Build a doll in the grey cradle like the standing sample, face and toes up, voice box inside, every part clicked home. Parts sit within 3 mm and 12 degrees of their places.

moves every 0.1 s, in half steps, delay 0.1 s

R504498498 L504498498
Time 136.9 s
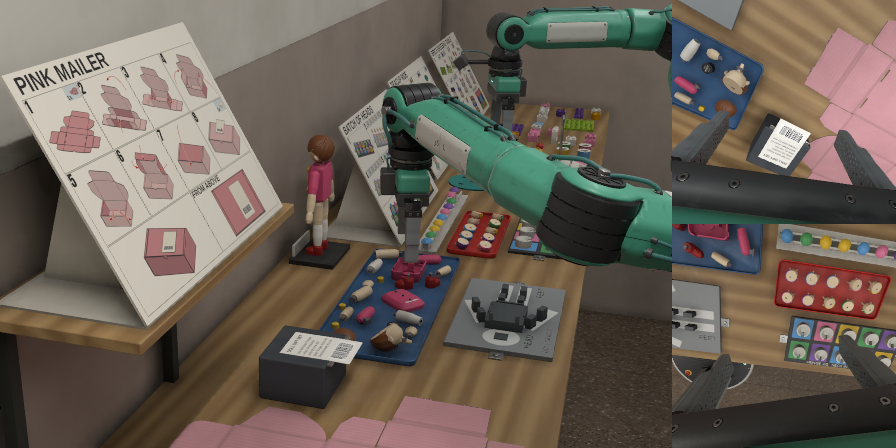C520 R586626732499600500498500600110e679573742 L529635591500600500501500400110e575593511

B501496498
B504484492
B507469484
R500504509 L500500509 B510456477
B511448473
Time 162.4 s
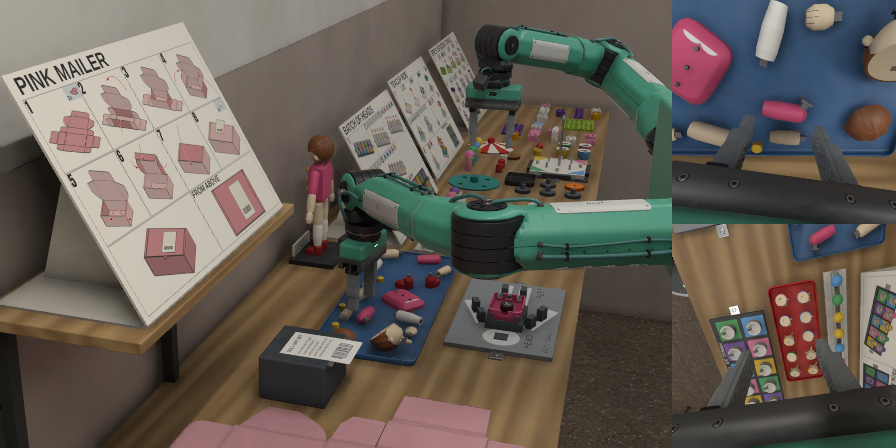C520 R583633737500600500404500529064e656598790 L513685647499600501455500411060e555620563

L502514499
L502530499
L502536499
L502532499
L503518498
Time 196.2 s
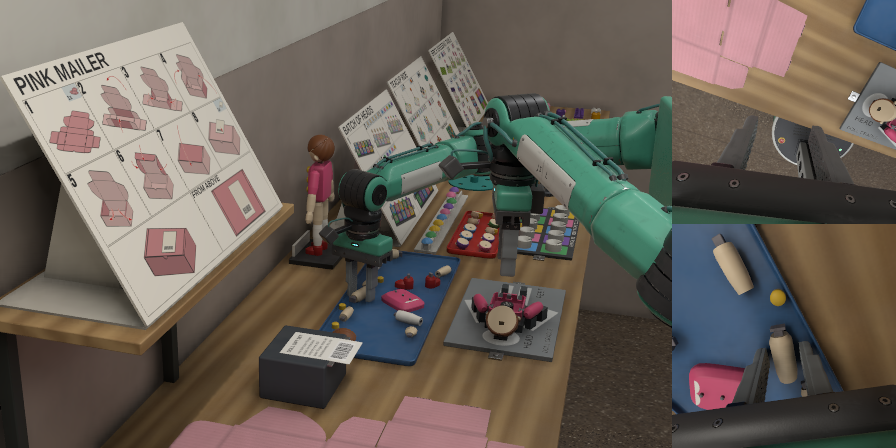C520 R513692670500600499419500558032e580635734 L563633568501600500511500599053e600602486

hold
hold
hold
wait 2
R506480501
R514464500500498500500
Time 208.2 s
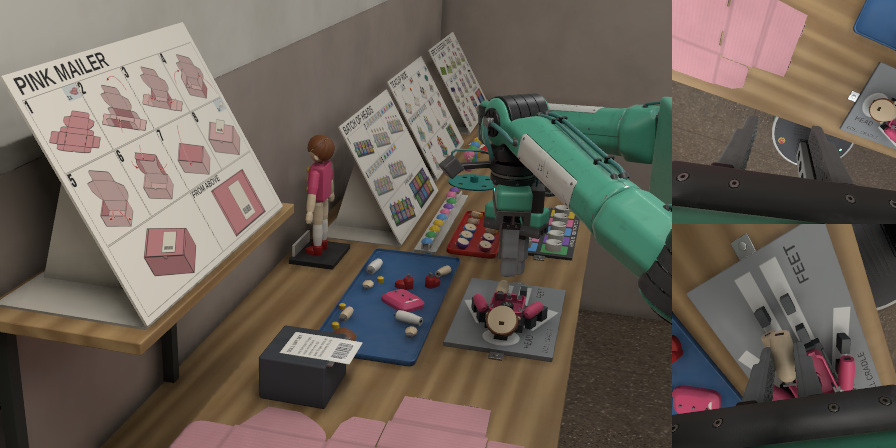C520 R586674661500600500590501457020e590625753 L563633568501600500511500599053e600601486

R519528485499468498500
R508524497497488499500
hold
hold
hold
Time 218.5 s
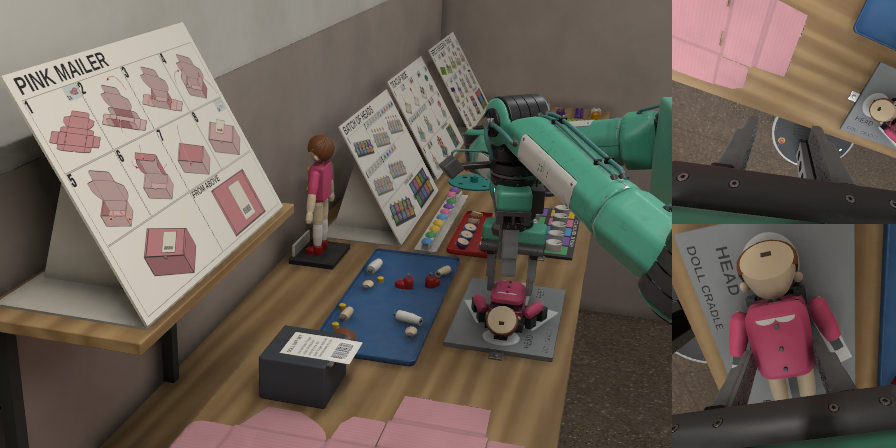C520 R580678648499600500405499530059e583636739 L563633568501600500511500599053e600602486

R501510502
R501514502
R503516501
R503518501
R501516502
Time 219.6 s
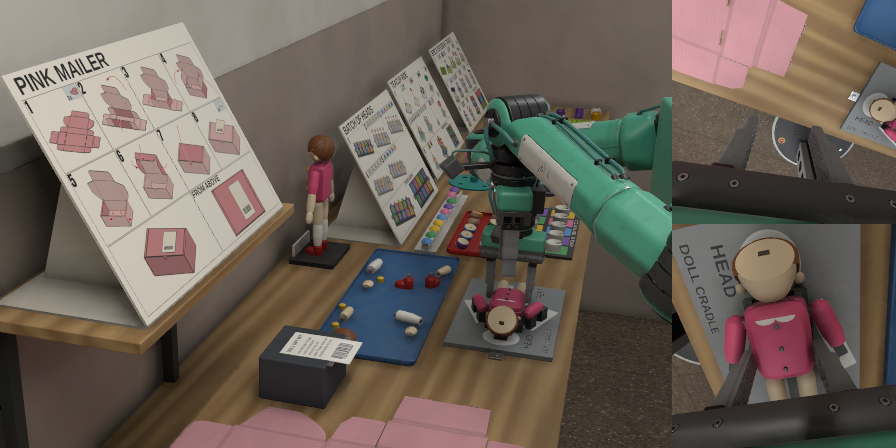C520 R580682648499600499405499530059e584638740 L563634568501600500511500599053e600602486

R504498502501500502510
R503498501500500500504 L504496502
hold
hold
hold
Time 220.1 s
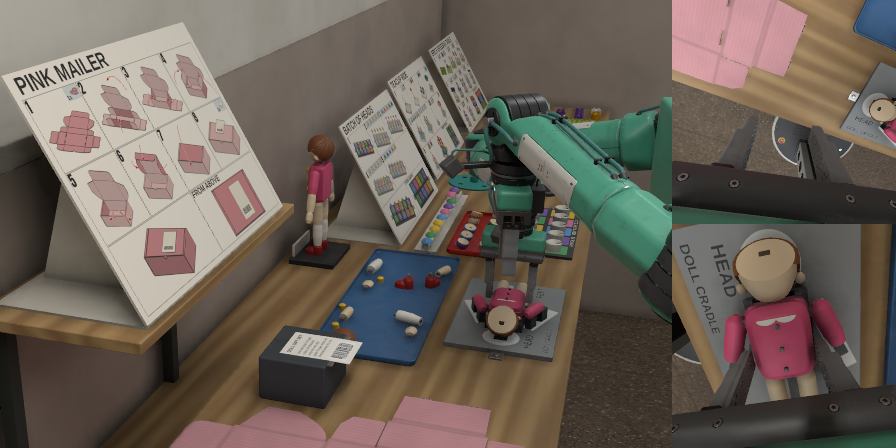C520 R580682648499600500405499530063e584638739 L563633568501600500511500599053e600601486

hold
R501480504
R494462509
R462462530
R429476556e522470548
R405494574e530480552
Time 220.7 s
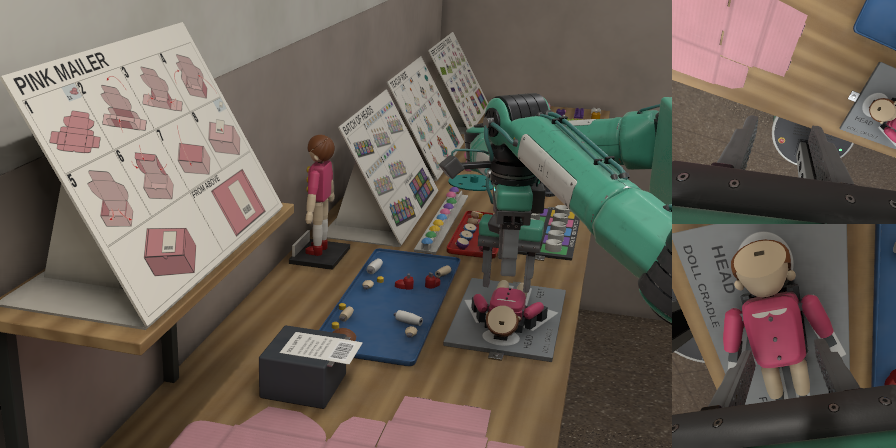C520 R575675652499600500405499530063e586633745 L563633568501600500511500599053e600601486

R395508581500498500461e531494547
R394518582e527502537
R394518582e521498529
R392516583e514494522
R392516583
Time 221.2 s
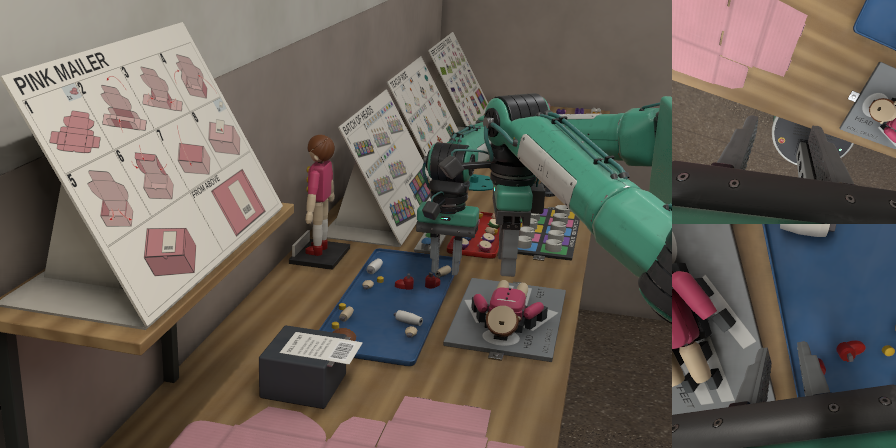C520 R547678673500600499404500529024e592631754 L563633568501600500511500599053e600601486

R397516580
R406516572
R433520551
R464522529501498502500
R486514512
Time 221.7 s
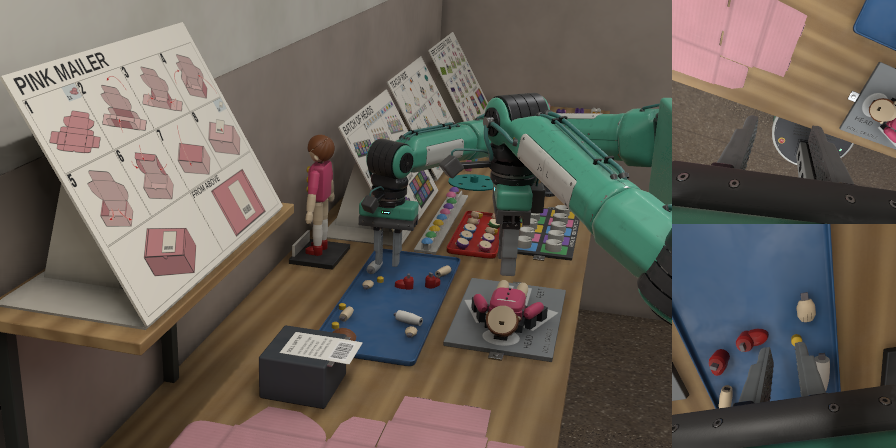C520 R524683691500600499404500529024e592632754 L563633569501600500511500599053e600602486

R497504502
hold
hold
R502514499
R503530501
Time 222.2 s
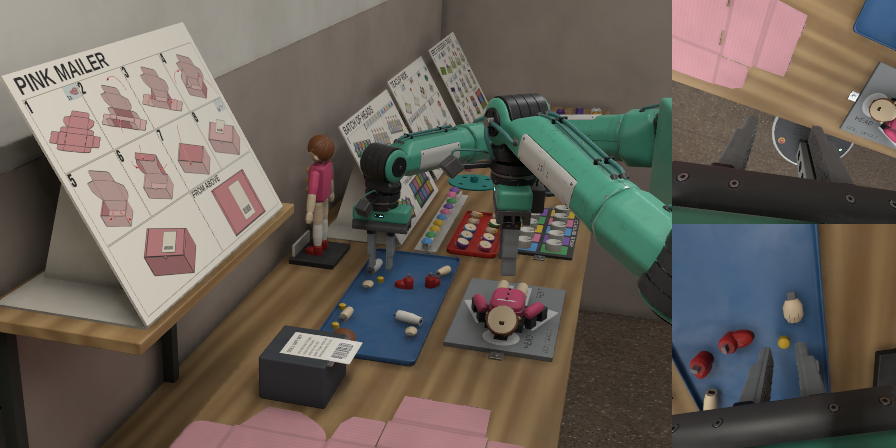C520 R523685691499600500404499528024e592633754 L563633569501600500511500599053e600602486

R501536502
R501530502
R503518501
hold
hold
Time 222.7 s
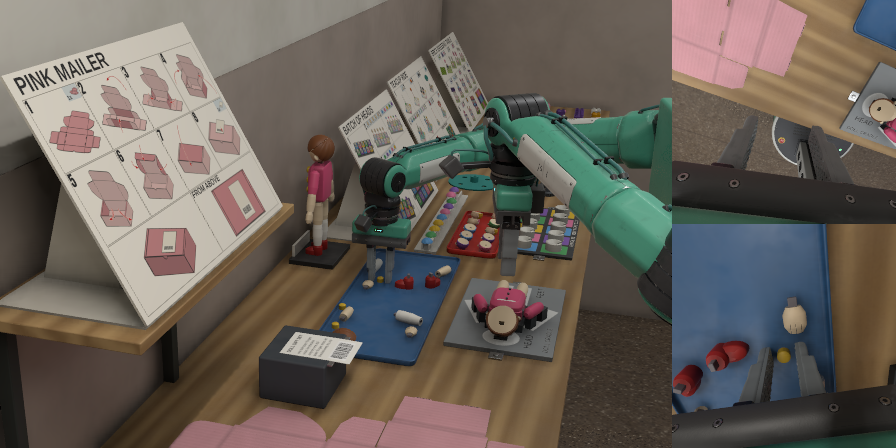C520 R523692691500600500404500528024e592636753 L563633569501600500511500599053e600602486

R503498501498500501476
hold
hold
hold
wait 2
R503476498e496486498
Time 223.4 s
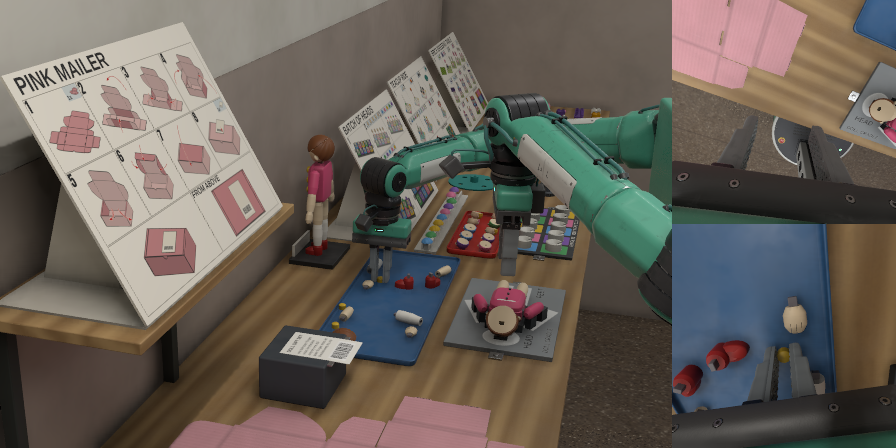C520 R523692691499600499404499528013e593636754 L563633569501600500511500599053e600602486

R509456492e494476499
R537446466e494478499
R571452437500502500500e496490498
R593462415e491494489
R601472407
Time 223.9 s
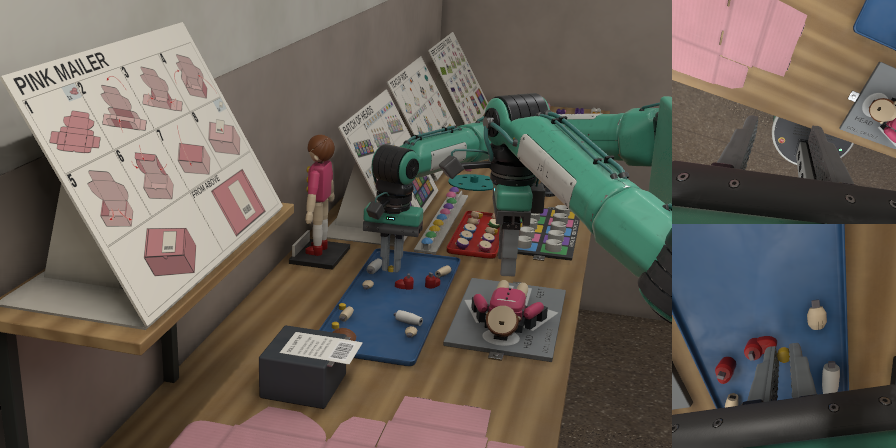C520 R533682682498600499404499529013e592632754 L563633569501600500511500599053e600601486

R606478404
R606478404
R607478401
R605478402500500500500
R603478406e460498433
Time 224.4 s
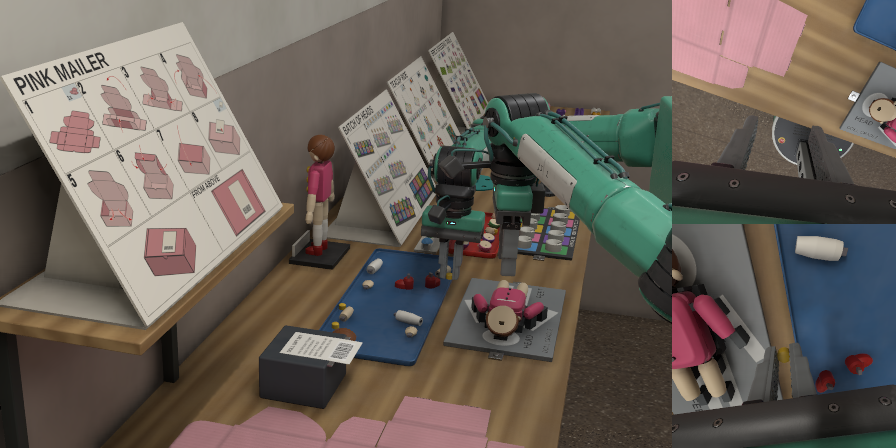C520 R560676656498600500404499529013e585633743 L563633569501600500511500599053e600601486

R594482414e462494427
R571496437e473504441
R543508464
R520508487
hold
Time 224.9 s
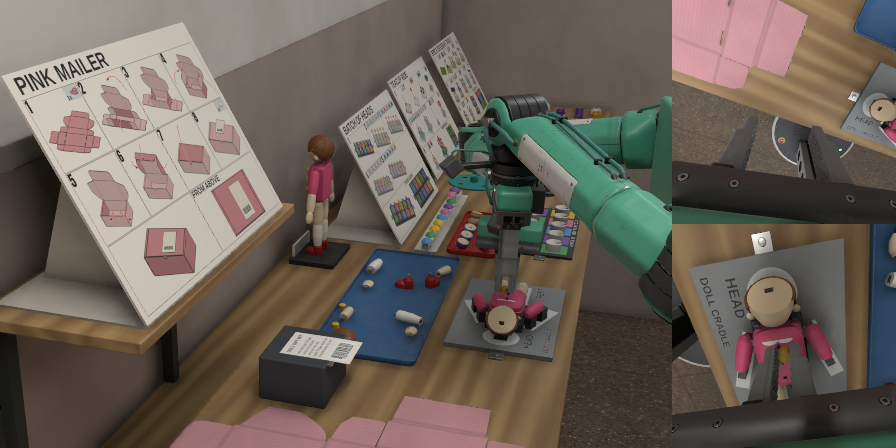C520 R578675639498600500404499529013e579634731 L563633568501600500511500599053e600601486

hold
hold
hold
R501502502
R501504502
R501506502
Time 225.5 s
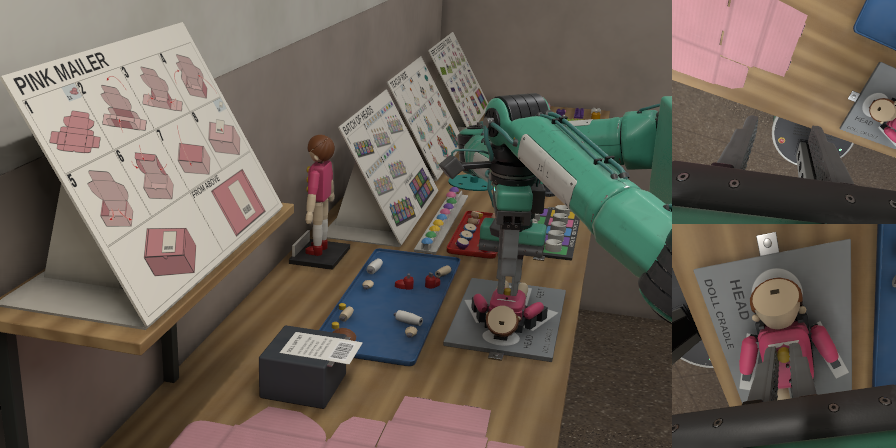C520 R578675639499600500404499529013e579634731 L563633568501600500511500599053e600601486

R503508501
R503512501
R501512502
R502512503
R502516503
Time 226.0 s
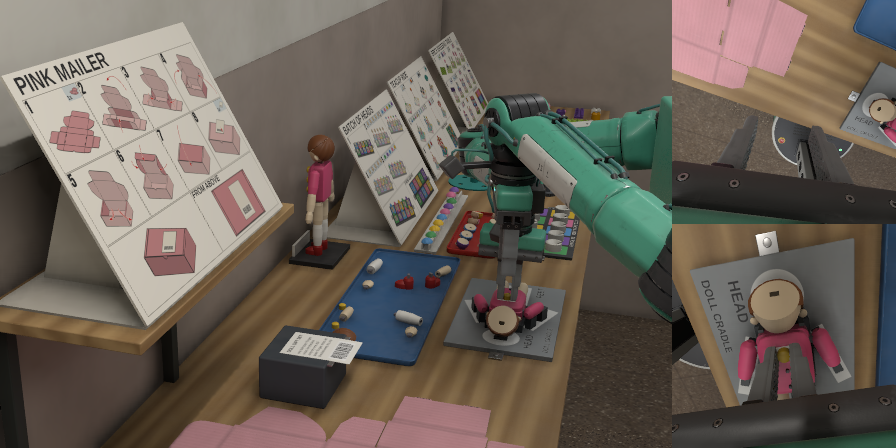C520 R578677639498600499404499529013e579635731 L563633568501600500511500599053e600601486

R502518503502500499500
hold
hold
R502506503
R502500503
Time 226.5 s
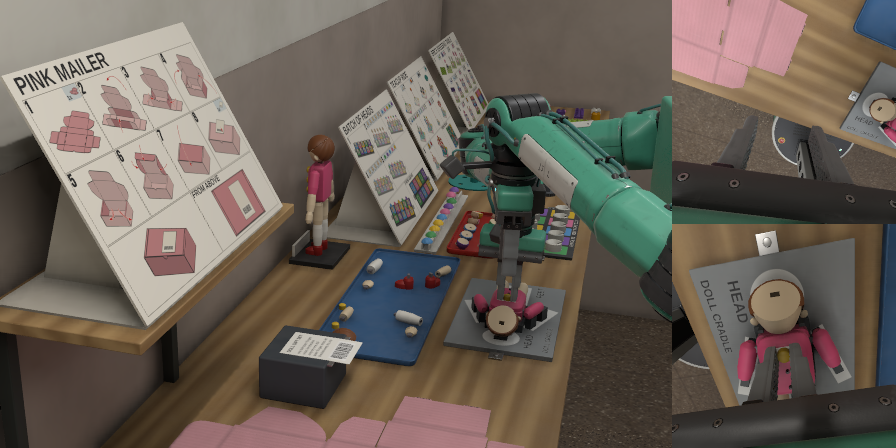C520 R578678639499600500404499529013e579635731 L563633568501600500511500599053e600601486

R502498503
R502498503500500500510
R504498502500500500505
R503498501
hold
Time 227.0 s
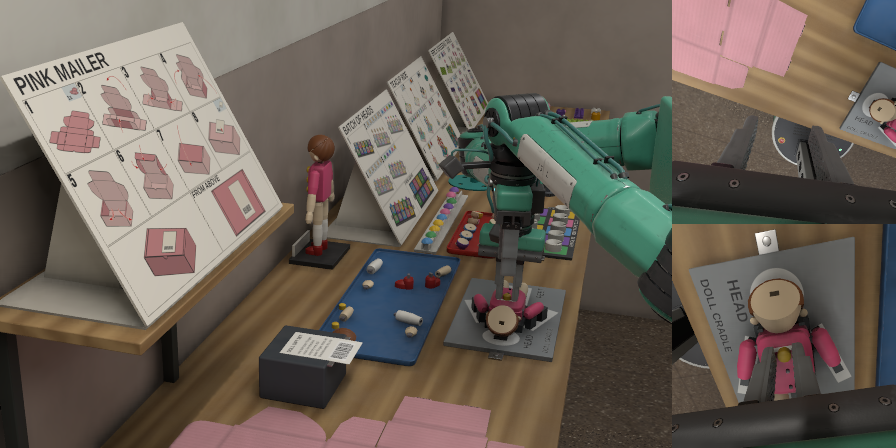C520 R578678639499600500404499529018e579635731 L563633568501600500511500599053e600601486

hold
hold
R499478503
R491462504
R452466508501502502500
R411486511500504500500
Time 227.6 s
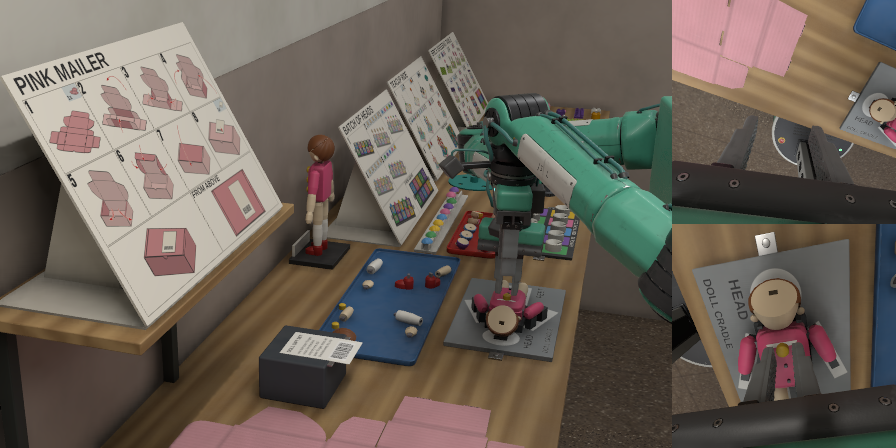C520 R576673639499600500404499529018e578632731 L563633568501600500511500599053e600601486

R383506515
R371520515500504500500
R367526516
R367528516498504501500e490500473
R367530516e488500467
